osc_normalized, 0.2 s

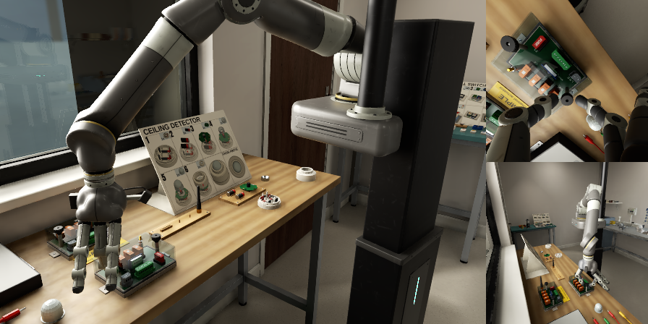R 270 614 82, 0 0 -100, -83 56 0, 30, tips 0 -28 176, 30 124 158, 0 26 178, -30 124 157. Base. Camera -462 858 550, 71 -62 -32, -66 -75 1

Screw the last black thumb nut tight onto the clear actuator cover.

[-0.003, 0.005, -0.003, -0.002, -0.003, 0.639, 0.60, 0.000, 0.000, 0.000, 0.000, 0.000, 0.000, 0.000, 0.000, 0.000, 0.000, 0.000, 0.000, 0.000, 0.000, 0.000]
